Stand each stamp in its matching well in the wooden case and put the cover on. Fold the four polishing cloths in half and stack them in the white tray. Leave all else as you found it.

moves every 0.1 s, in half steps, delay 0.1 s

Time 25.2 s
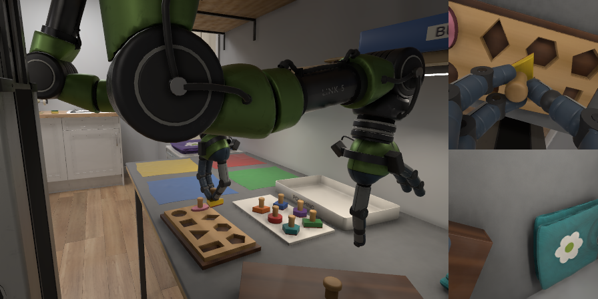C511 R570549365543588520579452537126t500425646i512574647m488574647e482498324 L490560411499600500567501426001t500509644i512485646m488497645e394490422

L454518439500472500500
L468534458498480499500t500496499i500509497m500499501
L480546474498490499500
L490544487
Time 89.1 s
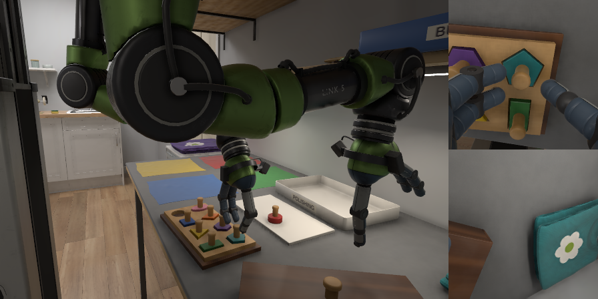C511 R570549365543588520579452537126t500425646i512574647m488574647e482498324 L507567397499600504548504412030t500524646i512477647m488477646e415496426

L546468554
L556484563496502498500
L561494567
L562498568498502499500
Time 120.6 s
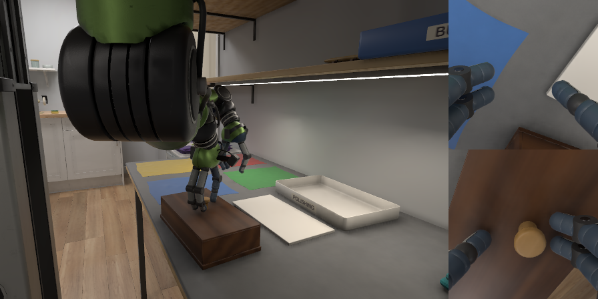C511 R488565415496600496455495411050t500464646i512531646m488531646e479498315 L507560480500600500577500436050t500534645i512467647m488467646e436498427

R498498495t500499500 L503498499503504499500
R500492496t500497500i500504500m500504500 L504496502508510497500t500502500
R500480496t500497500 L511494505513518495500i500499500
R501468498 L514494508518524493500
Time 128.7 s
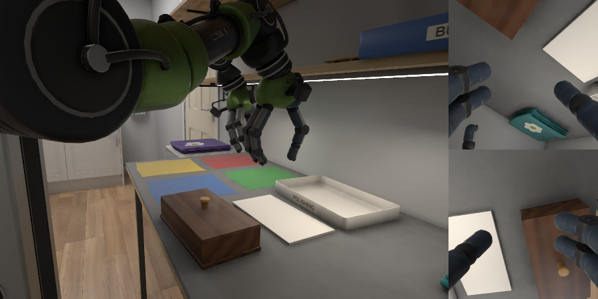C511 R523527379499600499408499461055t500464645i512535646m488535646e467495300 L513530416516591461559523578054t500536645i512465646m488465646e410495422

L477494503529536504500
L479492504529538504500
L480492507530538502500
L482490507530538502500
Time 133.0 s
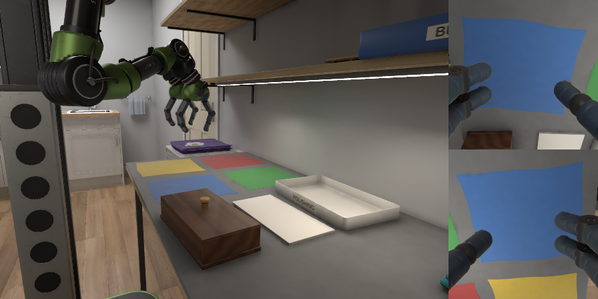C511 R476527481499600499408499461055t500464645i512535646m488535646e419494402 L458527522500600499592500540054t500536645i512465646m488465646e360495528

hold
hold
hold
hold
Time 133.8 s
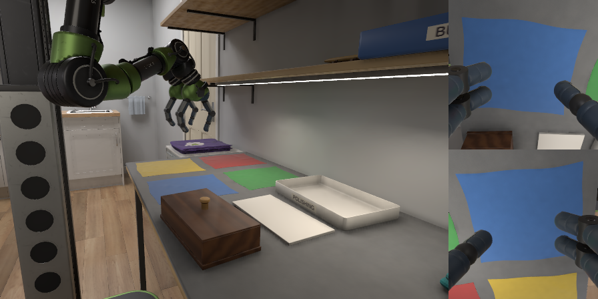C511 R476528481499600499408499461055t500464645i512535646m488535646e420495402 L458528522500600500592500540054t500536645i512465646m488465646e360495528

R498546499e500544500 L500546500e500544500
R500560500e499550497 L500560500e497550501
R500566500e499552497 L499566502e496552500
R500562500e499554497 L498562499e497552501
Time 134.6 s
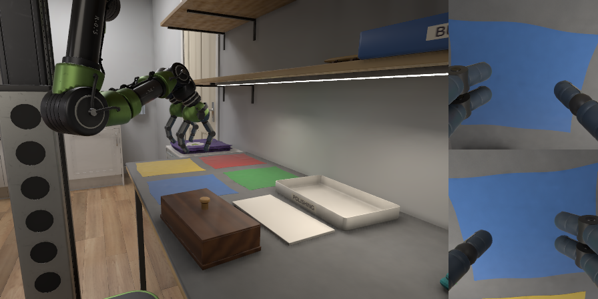C511 R476546481499600499408499461055t500464645i512535646m488535646e419512401 L458546522500600500592500540054t500536645i512465646m488465646e360512528

R498554499e500554500 L498554499e500554500
R498552499e500554500 L498552499e500554500
R498550499e500554500 L498550499e500554500
R498552499e500554500 L500552500e500554500
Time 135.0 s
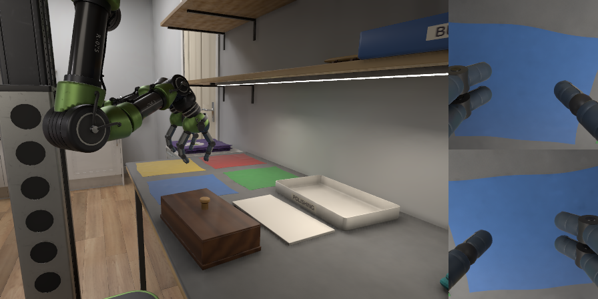C511 R476555481499600499408499461055t500464645i512535646m488535646e419520401 L458554522500600500592500540054t500536645i512465646m488465646e360520528

R500554500e500554500 L500554500e500554500
R500552500e500554500 L500554500e500554500
R500552500e500554500 L498552499e500554500
R498548499e502554501 L498548499e500554500
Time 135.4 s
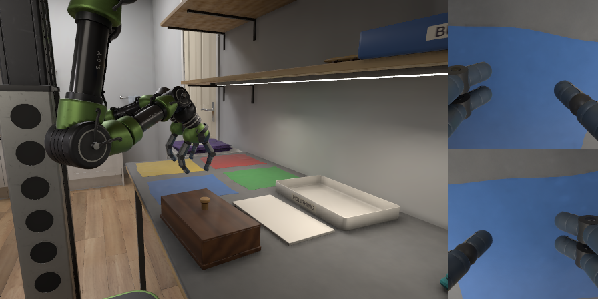C511 R476564481499600499408499461055t500464645i512535646m488535646e419529402 L458563522500600500592500540054t500536645i512465646m488465646e360529528

R498542499e501556503 L498542499e503556499
R498530499e503544503 L498530499e504544500
hold
hold
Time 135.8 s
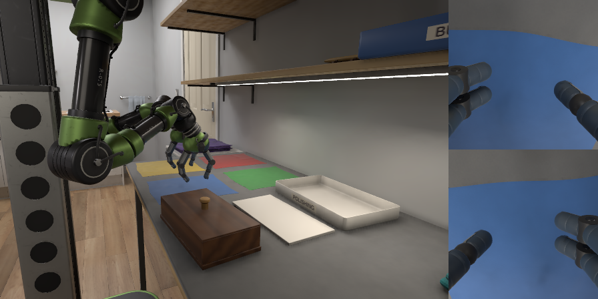C511 R476569481499600499408499461055t500464645i512535646m488535646e420537402 L458569522500600500592500540054t500536645i512465646m488465646e360537528

hold
R498506499 L498506499
R498512499 L498512499
R497522497 L496524498
R495530496501500498500 L494532498
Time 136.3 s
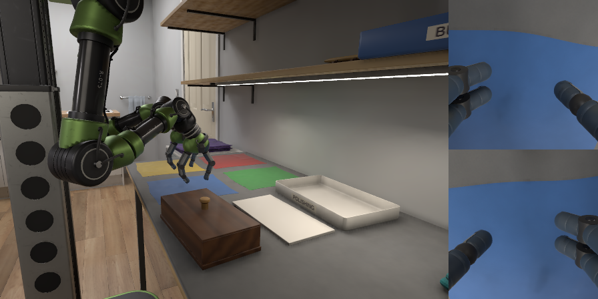C511 R476570481499600499408499461055t500464645i512535646m488535646e419537401 L458570522500600500592500540054t500536645i512465646m488465646e360537528

R493540495 L494540498
R493544495501498498500 L494544498
R496540498 L496542498
R498534499 L496536498
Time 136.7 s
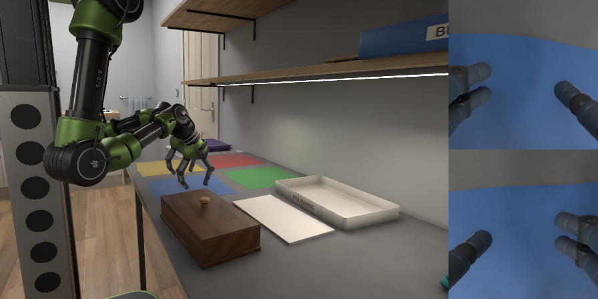C511 R475577480500600499408500460055t500464645i512535646m488535646e418536399 L457576522500600500592500540054t500536645i512465646m488465646e357536528

R498526499 L498528499
R498518499 L498518499
R500510500 L498510499
R500504500
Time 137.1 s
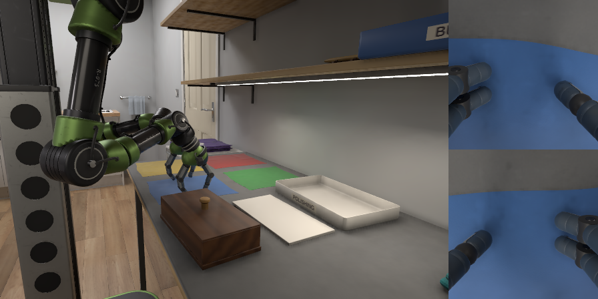C511 R475581480500600499408500460055t500464645i512535646m488535646e418536398 L457581521500600500592500540054t500536645i512465646m488465646e357536529

hold
L500500500
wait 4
L500500500
hold
hold
L500502500
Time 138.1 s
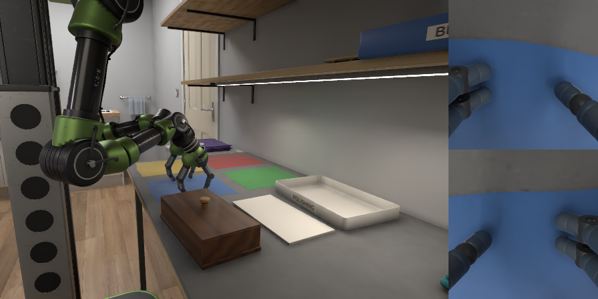C511 R475581480500600500408500460055t500464645i512535646m488535646e418536398 L457581521500600500592500540054t500536645i512465646m488465646e357536529

R498504499 L498504499
R498506499 L498506499
R498508499 L498506499
R500508500 L500508500
hold
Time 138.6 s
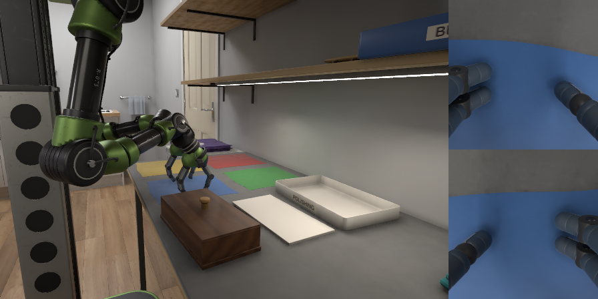C511 R475582480500600500408500460055t500464645i512535646m488535646e418536398 L457582521500600500592500540054t500536645i512465646m488465646e357536529

R500506500 L500506500
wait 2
R500504500 Lt500501501i500499501m500499501
Rt500504500i500497500m500497500 L498504499t500496500i500503500m500503500
Rt500513498i500490499m500490499 Lt500487498i500510499m500510499
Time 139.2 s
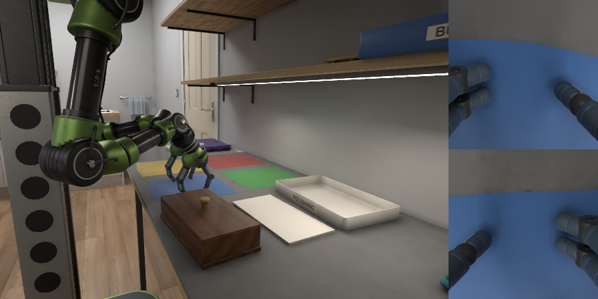C511 R475582480500600500408500460055t500464645i512535646m488535646e418536398 L457582521500600500592500540054t500536645i512465646m488465646e357536528

Rt500522494i500483497m500483497 Lt500478494i500517497m500517497
Rt500523493i500482496m500482496 Lt500478494i500518497m500518497
Rt500518495i500483497m500484497 L500504500t500483495i500516497m500517497
R500502500t500487505i500507503m500507503 Lt500513504i500492502m500492502
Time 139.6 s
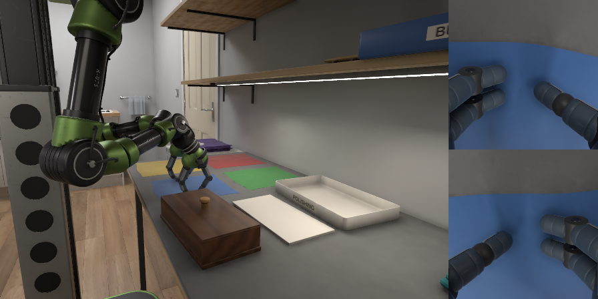C511 R475582480500600499408500460014t500487639i512518643m488518643e418536398 L457583521500600500592500540014t500513640i512482644m488482644e357536529

R500500500 Li500488503m500488503
Ri500513503 Lt500517505m500486503
Rt500491502i500511502m500510502 Li500490503m500489503
Rt500491502i500510502m500510502 L498502499t500506501i500491502m500491502
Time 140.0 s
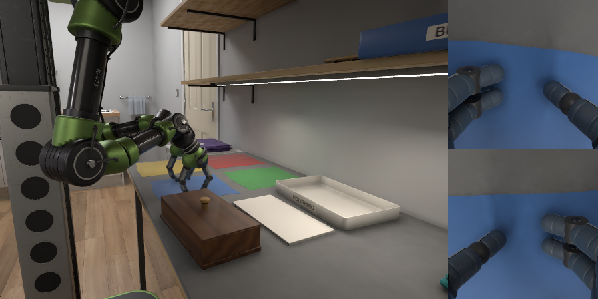C511 R475582480500600500408500460031t500476644i512524646m488523646e418536398 L457582521500600500592500540034t500526644i512475645m488475645e357536529

Rt500490502i500510502m500510502 Lt500506501i500491502m500491502
Rt500489501m500510501 Lt500505501i500491501m500491501
Rt500488501i500509501m500510501 Li500492501
Rt500492501i500508501m500508501 Lm500493501
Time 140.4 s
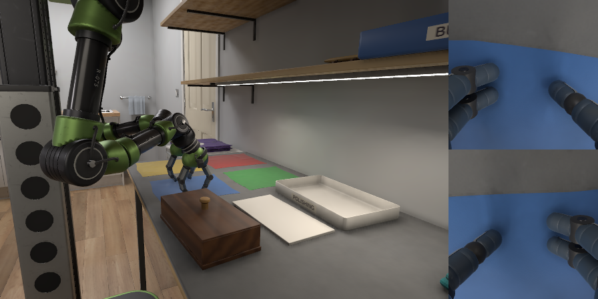C511 R475582480500600500408500460043t500470645i512529646m488530646e418536398 L457582521500600500592500540044t500531645i512470646m488469646e357536529

Rt500494501
Rt500499500 L497506501m500496501
R496508498t500501500m500504501 L496508500i500495502
Ri500505501 Lt500501501i500496502m500497502
Rt500501500i500504501m500503501
Rt500502500 Lm500498501
Rm500502501 Li500496501
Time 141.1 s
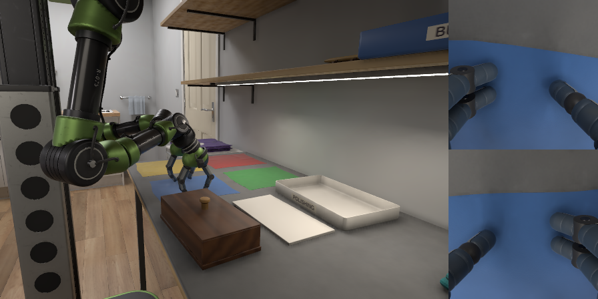C511 R475582480500600500408500460046t500468646i512531646m488531646e418536398 L457582521500600500592500540045t500532646i512470647m488469647e357536528

Ri500503501 Lt500499500m500498500
Rt500502500m500501502 Lt500494500i500504500m500505500
Rt500503500 Li500505500m500506500
Ri500503502 L497508501t500494500i500506500
Rt500501500i500502501m500501501 Lt500498499i500506499m500506499
Li500506499m500506499
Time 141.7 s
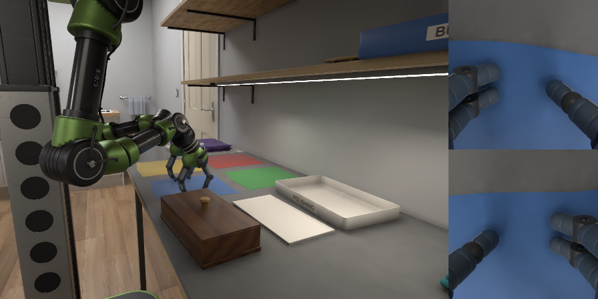C511 R475582480500600500408499460043t500470646i512531647m488530647e418536399 L457582521500600500592500540038t500528646i512473647m488473647e357536529

Ri500502501 Li500506500m500506500
Lm500505500
Ri500501501 Li500505500m500505500
Li500505500m500506500
R501508498 Li500501500
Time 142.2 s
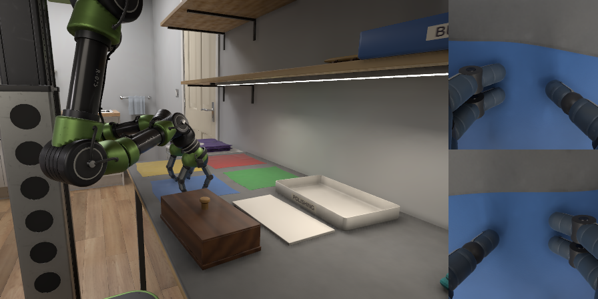C511 R475582480499600500408499460043t500470646i512530647m488529647e418536399 L457582521500600500592500540033t500528645i512477647m488478647e357536528

Lm500505500
Lm500502500
Ri500501500 Lt500493498i500506498m500506498
Lt500484495i500513496m500513496
L500508500t500476491i500519493m500520493
Rm500501500 L500506500t500480492i500517494m500518494
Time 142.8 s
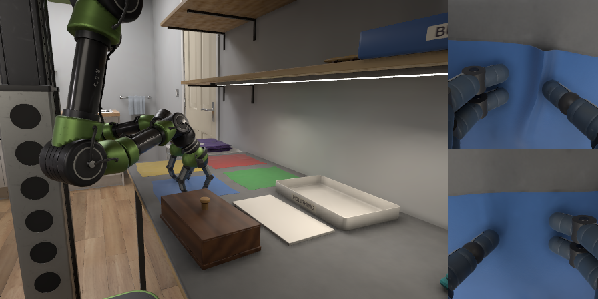C511 R475582480499600500408499460043t500470646i512531647m488530647e418536399 L457582521500600499592500540017t500519643i512484644m488485645e357536528

Rt500499500i500499500 L500504500t500486494i500513496m500513495
L500502500t500492498i500508499m500508498
L500506500i500507499m500508498
Lt500493498i500507498m500509497
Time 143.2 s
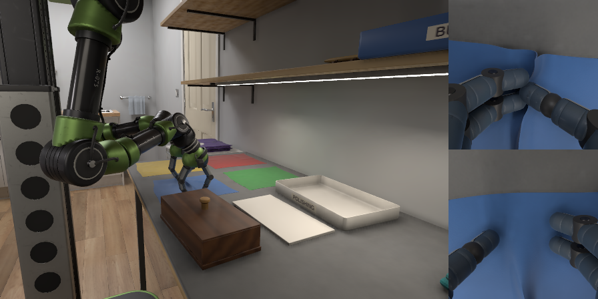C511 R475582480499600500408499460043t500470646i512531647m488530647e418536398 L457583521500600500592500540000t500506638i512496641m488496641e356536529

Ri500498500 L500508500t500492497i500508497m500510496
Li500509497m500510496
Lt500491497
Rm500500501 Lm500511496
L500510500i500509496
R500508500i500498501 Lt500490496i500510496m500512495
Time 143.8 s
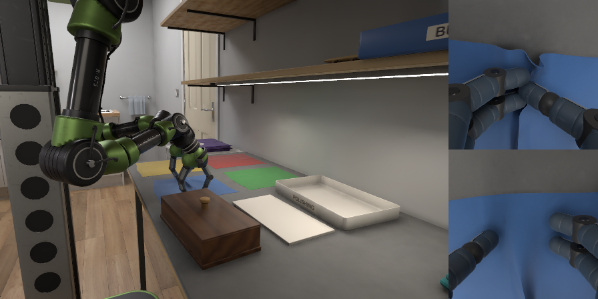C511 R475582480500600500408499460043t500469646i512530647m488529647e418536398 L457583521501600500592499540000t500505640i512497643m488497644e356536529

L500508500
Ri500498500
Lt500489495i500511495
Ri500498500 Lm500512494
Rm500501500
hold
L500508500
Ri500497500
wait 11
Ri500496500
hold
hold
hold
Rm500501501
hold
hold
hold
Rt500501500
hold
hold
R501506498
hold
hold
Ri500498500
hold
Ri500499500
hold
Rt500500499
hold
hold
Rt500499501
Ri500500499
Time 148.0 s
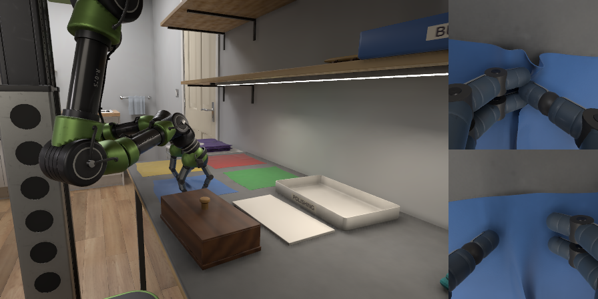C511 R475582480500600500408500460042t500470646i512528646m488529647e418536398 L457582521500600500592500540000t500505640i512497643m488497644e356536529

Ri500501500
hold
R500506500
Rt500498500i500502500m500503500
Rt500497500
Ri500503500m500504500
hold
Rt500497500i500503501
Rt500497500i500503501
Rt500502500i500499501m500499501
R501504498t500504500i500496500m500496500
hold
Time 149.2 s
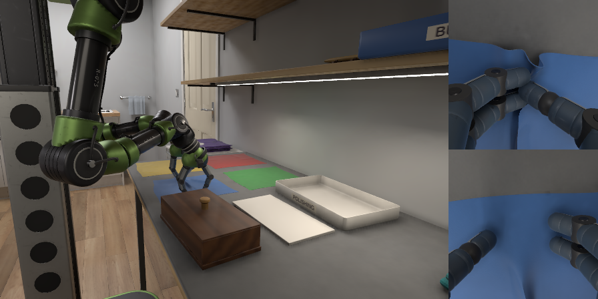C511 R475582480500600500408500460043t500469645i512529646m488530646e418536398 L457582521500600500592500540000t500505640i512497643m488497644e356536529

Rt500504500i500495500m500495500
R500502500t500504500
Rt500504500m500496500
R500504500t500504500i500495500m500496500
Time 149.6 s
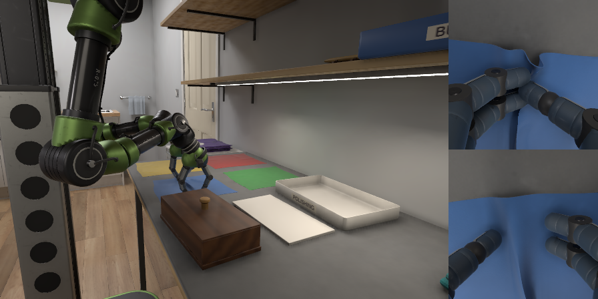C511 R475582480500600500408500460035t500474645i512526646m488526646e418536398 L457582521500600500592500540000t500505640i512497643m488497644e356536529

Rt500504500m500496500
Rt500504500i500495500m500496500
Rt500504500m500496500
Rt500504500i500495500m500496500
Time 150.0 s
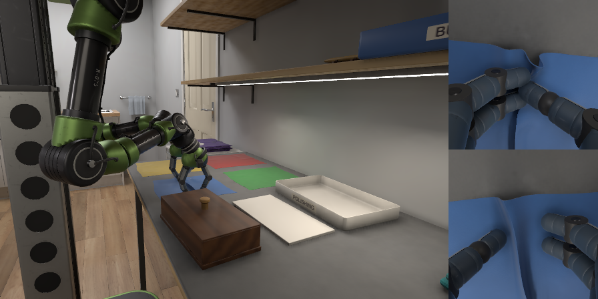C511 R475582480500600500408500460028t500478645i512523646m488523646e418536398 L457582521501600500592500540000t500505640i512497643m488497644e356536529

R502502501t500504500m500496500
Rt500505500i500495500m500495500
Ri500495500
Rt500505500i500495500m500495500
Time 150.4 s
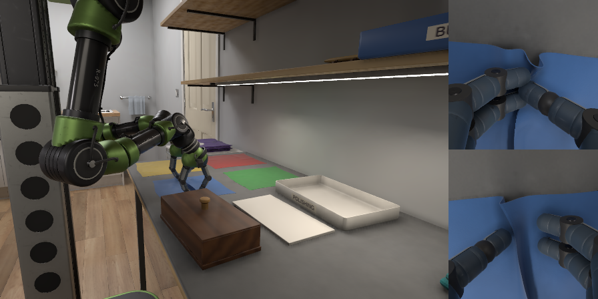C511 R475582480500600500408500460020t500482645i512519647m488519646e418536398 L457582521500600500592500540000t500505640i512497643m488497644e356536529

R501504498t500505500i500495500m500495500
Rt500505500i500495500m500495500
R501502498t500505500i500495500m500495500
Rt500505500i500495500m500495500
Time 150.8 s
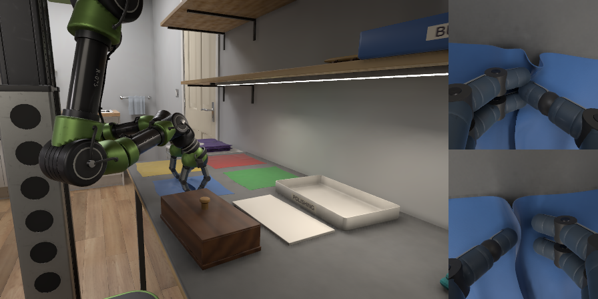C511 R475582480500600500408500460011t500487646i512515647m488515647e418536398 L457582521501600500592500540000t500505640i512497643m488497644e356536529

Rt500505500i500495500m500495500
R500504500t500505500i500495500m500494500
Rt500506500i500495500m500493500
R500504500t500506500i500494500m500498499
